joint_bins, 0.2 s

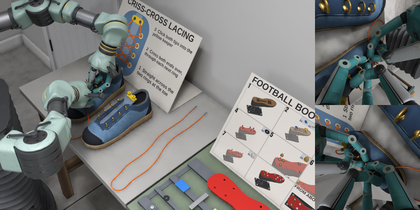R joints 105 39 -110 125 -136 38 64, 501 -8 94, 42 65 -63, -64 -28 -72, 8, tips 0 24 111, 5 3 144, -5 3 144. L joints 103 4 -108 51 -87 123 -138, 516 6 98, -46 -14 -88, -66 -61 44, 18, tips 0 -28 100, 10 -6 146, -10 -6 146. Torso joints 205. Base. Camera 423 -1027 1000, 22 68 -70, 95 -31 0

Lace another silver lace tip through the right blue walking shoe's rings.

128 128 128 128 128 128 128 27 128 128 128 128 128 128 128 128 128 128 128 128 128 128 128 128 0 128 128 128 128 128 128 128 128 127 128 128 128 128
